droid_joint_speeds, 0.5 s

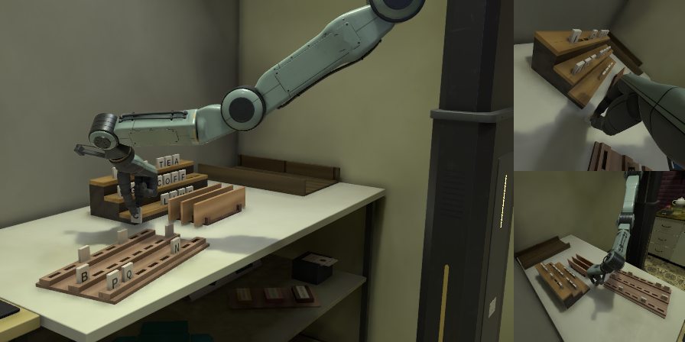R joints -30 47 39 -38 -98 107, 697 203 65, 1 -5 -100, 20 -98 5, 0, tips 19 44 149, 22 66 151, 8 52 83, -13 49 73. Torso joints 647. Base. Camera -456 1198 477, 59 -78 -20, -80 -60 1

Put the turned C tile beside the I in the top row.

[0.14, -0.18, 0.61, -0.07, 0.16, -0.89, 1.00, 0.000, 0.000, 0.000, 0.000, 0.000, 0.000, 0.000, 0.002, -0.006, 0.000, 0.003, -0.006, 0.000, 0.000, 0.000, 0.000]
